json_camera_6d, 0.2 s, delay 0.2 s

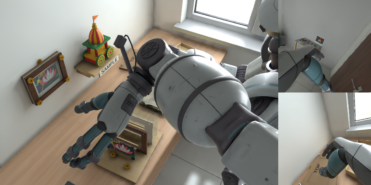R 33 -256 1677, -70 26 66, 29 -74 60, 44, tips 21 26 153, 34 90 155, 9 90 154. L -144 91 619, -82 42 39, -3 -70 71, 119, tips 21 14 152, 30 -130 154, 6 -130 154. Base. Camera 1112, -1 -71 -71
{"right": {"position": [0.033, -0.256, 1.677], "rotation": [-0.648, -0.616, -0.447, 0.290, -0.743, 0.603], "gripper": 0.044, "thumb": [0.021, 0.026, 0.153], "index": [0.034, 0.090, 0.155], "middle": [0.009, 0.090, 0.154]}, "left": {"position": [-0.144, 0.091, 0.619], "rotation": [-0.573, -0.568, -0.591, -0.032, -0.705, 0.709], "gripper": 0.119, "thumb": [0.021, 0.014, 0.152], "index": [0.030, -0.130, 0.154], "middle": [0.006, -0.130, 0.154]}, "base": [0.000, 0.000, 0.000]}

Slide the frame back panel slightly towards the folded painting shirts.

{"right": {"position": [0.034, -0.250, 1.721], "rotation": [-0.647, -0.627, -0.433, 0.366, -0.754, 0.545], "gripper": 0.044, "thumb": [0.022, 0.026, 0.154], "index": [0.034, 0.090, 0.154], "middle": [0.009, 0.091, 0.154]}, "left": {"position": [-0.144, 0.091, 0.619], "rotation": [-0.573, -0.568, -0.591, -0.032, -0.705, 0.709], "gripper": 0.119, "thumb": [0.021, 0.014, 0.152], "index": [0.030, -0.130, 0.154], "middle": [0.006, -0.130, 0.154]}, "base": [0.000, 0.000, 0.000]}
